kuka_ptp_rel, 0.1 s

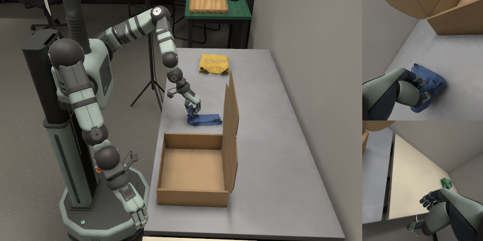R joints 166 27 -56 116 -6 2 -12, 336 -583 920, 0 1 -100, 69 -72 -1, 50, tips 13 8 104, 17 70 105, 3 71 105, -11 71 102. L joints 118 13 52 110 48 16 -7, 490 45 827, -9 1 -100, -98 18 9, 5, tips 13 -32 103, 18 -49 105, 3 -49 104, -11 -46 103. Torso joints 650. Base. Camera 488 -1108 1702, -3 78 -63, 100 4 0

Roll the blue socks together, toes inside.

L: PTP_REL {A1 -0.05, A2 0.01, A3 0.02, A4 -0.23, A5 -0.03, A6 -0.44, A7 -0.17}
L: GRIP(0.0)
L: SET_index({index_x 0.3, index_y 1.1, index_z 0.1})
